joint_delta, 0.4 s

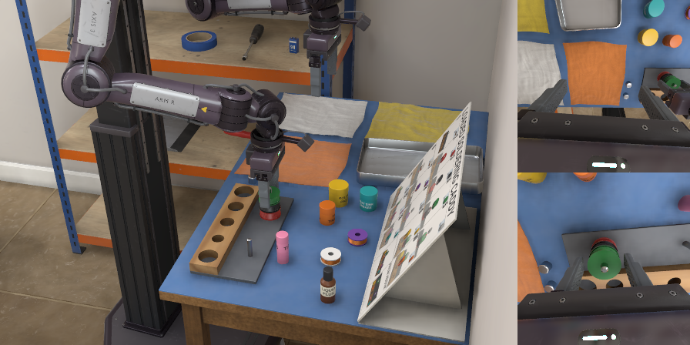R joints -17 13 -23 97 -20 -76 40, 305 -120 846, 0 0 -100, 9 -100 0, 60. L joints -12 0 -17 118 -13 -107 29, 360 108 1023, 0 0 -100, 0 -100 0, 110. Torso joints 945. Base. Camera 809 -1360 1755, -33 78 -54, 93 37 -4

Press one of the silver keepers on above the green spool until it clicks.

R500499504500498499498500 B500500500
